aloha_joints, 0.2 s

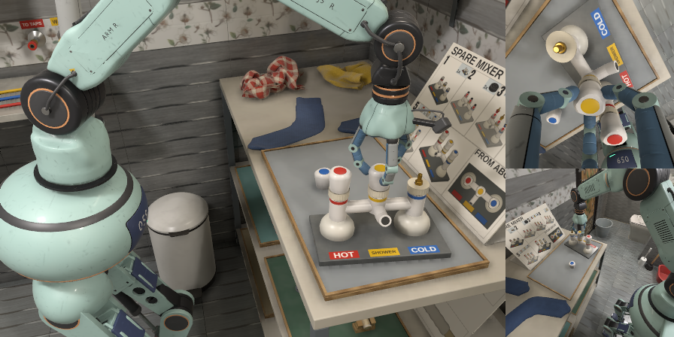R joints 9 35 77 1 60 138, 571 -94 164, 0 0 -100, -85 -53 0, 34, tips 0 -24 145, 21 13 145, -23 13 145. Torso joints 279. Base. Camera 366 -806 645, -4 84 -54, 100 1 -6
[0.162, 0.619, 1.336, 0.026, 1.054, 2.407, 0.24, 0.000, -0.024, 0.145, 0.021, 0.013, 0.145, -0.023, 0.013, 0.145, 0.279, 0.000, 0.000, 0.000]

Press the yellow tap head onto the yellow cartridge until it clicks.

[0.162, 0.619, 1.336, 0.026, 1.057, 2.407, 0.06, 0.000, -0.024, 0.144, 0.020, 0.013, 0.145, -0.022, 0.013, 0.145, 0.280, 0.000, 0.000, 0.000]
